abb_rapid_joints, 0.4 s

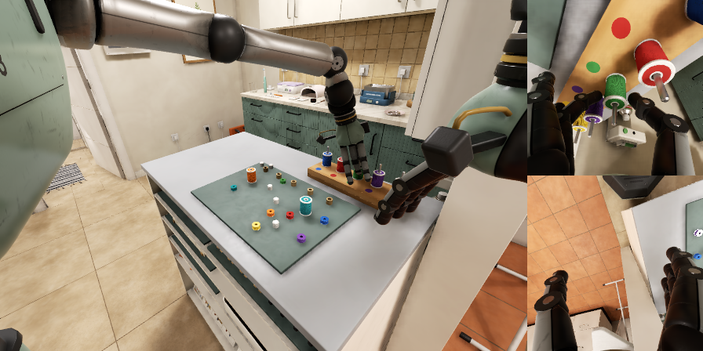R joints 122 40 -119 123 -71 16 80, 446 -191 244, 0 0 -100, 0 100 0, 126, tips 0 -75 145, 23 74 147, 0 74 147, -23 74 147. L joints 79 23 -94 44 -58 8 -23, 744 206 76, 24 -25 -94, 71 71 -1, 34, tips 0 27 144, 23 -83 143, 0 -25 147, -23 -78 145. Torso joints 864. Base. Camera 211 -253 422, 36 79 -49, 90 -44 -5
T_ROB_R: MoveAbsJ [121.7,40.0,-118.8,123.4,-70.7,15.7,80.0], vmax, fine, tool0;
T_ROB_R: g_MoveTo 126.1;
T_ROB_R: Set_thumb [0.0,-75.3,145.1];
T_ROB_R: Set_index [23.0,73.6,146.7];
T_ROB_R: Set_middle [0.0,73.6,146.7];
T_ROB_R: Set_ring [-23.0,73.6,146.7];
T_ROB_L: MoveAbsJ [79.3,23.1,-94.4,43.7,-58.5,8.1,-23.0], vmax, fine, tool0;
T_ROB_L: g_MoveTo 34.3;
T_ROB_L: Set_thumb [0.0,26.8,144.4];
T_ROB_L: Set_index [23.0,-82.9,143.4];
T_ROB_L: Set_middle [0.0,-25.1,146.5];
T_ROB_L: Set_ring [-23.0,-78.5,144.5];
Set_torso [863.6];
Set_base [0.0,0.0,0.0];

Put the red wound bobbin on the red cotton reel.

T_ROB_R: MoveAbsJ [121.7,40.0,-118.8,123.5,-70.7,15.7,80.1], vmax, fine, tool0;
T_ROB_L: MoveAbsJ [82.1,25.1,-93.1,47.6,-61.7,7.2,-21.4], vmax, fine, tool0;
T_ROB_L: g_MoveTo 34.5;
T_ROB_L: Set_thumb [0.0,27.9,144.5];
T_ROB_L: Set_index [23.0,-102.9,129.0];
T_ROB_L: Set_middle [0.0,-25.6,145.6];
T_ROB_L: Set_ring [-23.0,-102.3,129.1];
Set_base [0.1,-0.1,0.0];
